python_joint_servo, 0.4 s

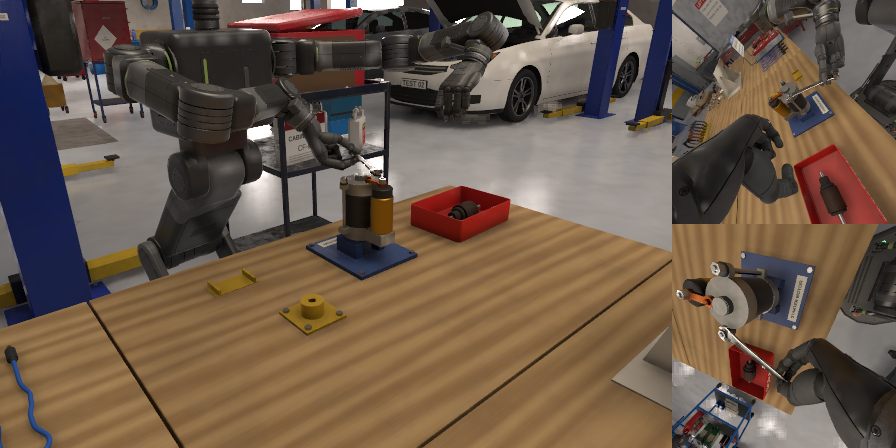R joints 83 7 -97 123 -144 77 64, 356 152 999, 60 78 -19, 3 -26 -96, 0, tips 16 44 123, 24 60 125, 6 57 125, -11 43 56, -22 42 51. L joints 91 49 -76 62 120 -94 -75, 519 312 1073, 0 0 -100, 5 100 0, 15, tips 17 -26 107, 17 -68 108, 6 -43 74, -10 -40 66, -21 -39 60. Torso joints 323. Base. Camera 1147 -740 1312, -64 66 -39, 72 69 -2
right.servo_j([1.442, 0.123, -1.698, 2.139, -2.506, 1.346, 1.113])
right.gripper.move(0.000)
right.move_thumb(0.016, 0.044, 0.123)
right.move_index(0.024, 0.060, 0.125)
right.move_middle(0.006, 0.057, 0.125)
right.move_ring(-0.011, 0.043, 0.056)
right.move_little(-0.022, 0.042, 0.051)
left.servo_j([1.591, 0.859, -1.331, 1.087, 2.092, -1.641, -1.314])
left.gripper.move(0.015)
left.move_thumb(0.017, -0.026, 0.107)
left.move_index(0.017, -0.068, 0.108)
left.move_middle(0.006, -0.043, 0.074)
left.move_ring(-0.010, -0.040, 0.066)
left.move_little(-0.021, -0.039, 0.060)
torso.move(0.323)
base.move(0.000, 0.000, 0.000)

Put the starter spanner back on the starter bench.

right.servo_j([1.437, 0.092, -1.692, 2.112, -2.508, 1.377, 1.139])
right.move_thumb(0.015, 0.056, 0.118)
right.move_index(0.022, 0.051, 0.122)
right.move_middle(0.006, 0.051, 0.122)
right.move_ring(-0.011, 0.043, 0.055)
right.move_little(-0.021, 0.041, 0.052)
left.servo_j([1.590, 0.858, -1.331, 1.084, 2.092, -1.641, -1.316])
left.move_thumb(0.017, -0.025, 0.107)
left.move_ring(-0.010, -0.040, 0.065)
